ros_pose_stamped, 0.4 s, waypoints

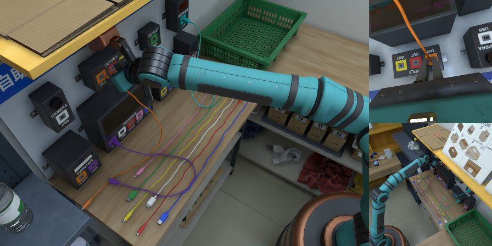R 1019 110 306, 80 -13 -59, 17 99 0, 11. Camera 551 615 906, 26 -57 -78, -91 -42 0
pose: {position: {x: 1.0194, y: 0.1103, z: 0.3063}, orientation: {x: 0.074, y: 0.889, z: -0.038, w: 0.451}}
gripper: {position: 0.0107}

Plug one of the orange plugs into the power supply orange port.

pose: {position: {x: 1.0311, y: 0.1078, z: 0.2993}, orientation: {x: 0.074, y: 0.889, z: -0.039, w: 0.451}}
gripper: {position: 0.0000}
